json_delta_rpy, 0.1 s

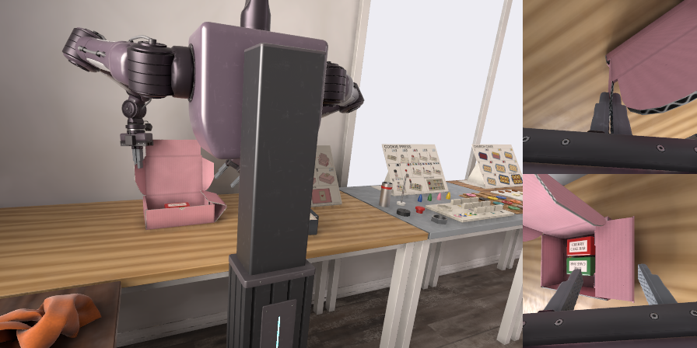R 460 -60 952, 40 52 -76, 9 -85 -53, 70. L 555 255 1001, -11 -3 -99, -61 -78 9, 2. Base. Camera -650 269 1261, 89 -39 -23, -38 -92 6

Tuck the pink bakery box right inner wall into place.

{"right": {"position": {"x": 0.6, "y": 3.9, "z": -15.6}, "rotation": {"roll": 3.9, "pitch": 0.1, "yaw": -2.6}}, "left": {"position": {"x": 0.1, "y": -0.3, "z": 0.3}, "grip": 0.00}}
